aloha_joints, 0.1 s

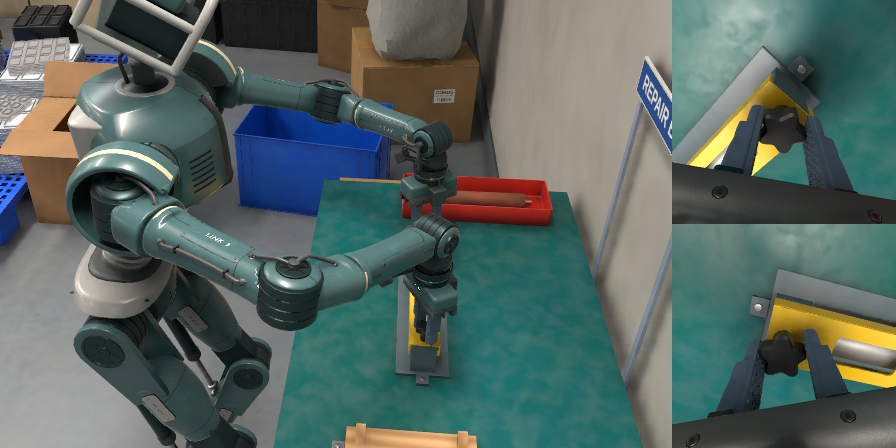R joints 85 31 -95 80 -94 82 -158, 534 -161 903, 0 -1 -100, -45 89 -1, 33. L joints 67 28 -67 79 -112 97 166, 538 159 903, 1 0 -100, 86 50 1, 34. Torso joints 410. Base. Camera 450 -1125 1827, -7 81 -59, 100 8 0
[1.171, 0.488, -1.170, 1.375, -1.962, 1.687, 2.890, 0.31, 1.476, 0.537, -1.661, 1.389, -1.632, 1.428, -2.751, 0.30, 0.410, 0.000, 0.000, 0.000]

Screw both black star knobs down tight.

[1.188, 0.494, -1.198, 1.373, -1.940, 1.670, 2.603, 0.00, 1.471, 0.537, -1.653, 1.386, -1.635, 1.434, -2.466, 0.00, 0.410, 0.000, 0.000, 0.000]
